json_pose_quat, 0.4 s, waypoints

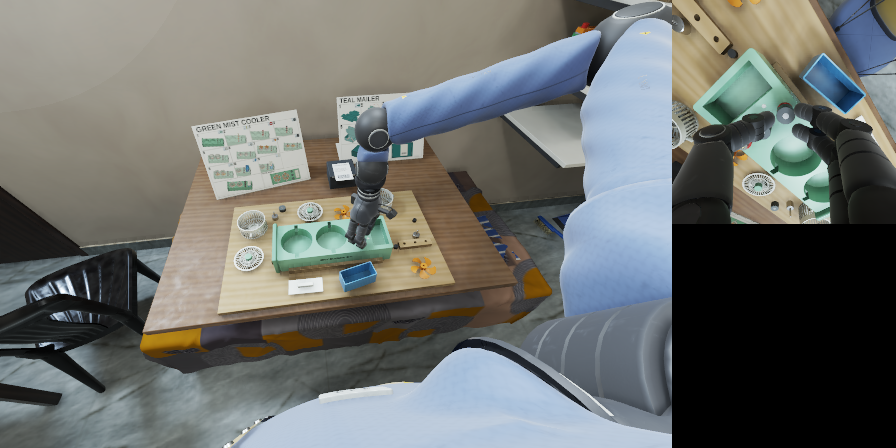R 580 -262 940, 0 0 -100, -61 80 0, 23, tips 0 -23 176, 15 22 178, -15 22 178. Base. Head -18 50. Camera 130 -30 1591, 61 -19 -77, -30 -95 0
{"arm": {"position": [0.580, -0.262, 0.940], "rotation": [0.001, 0.320, -0.947, 0.000], "gripper": 0.023, "thumb": [0.000, -0.023, 0.176], "index": [0.015, 0.022, 0.178], "middle": [-0.015, 0.022, 0.178]}, "base": [0.000, 0.000, 0.000], "head": [-0.307, 0.868]}

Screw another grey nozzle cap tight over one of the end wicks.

{"arm": {"position": [0.582, -0.259, 0.940], "rotation": [-0.001, 0.652, -0.758, 0.000], "thumb": [0.000, -0.024, 0.176], "middle": [-0.015, 0.022, 0.177]}, "head": [-0.309, 0.867]}
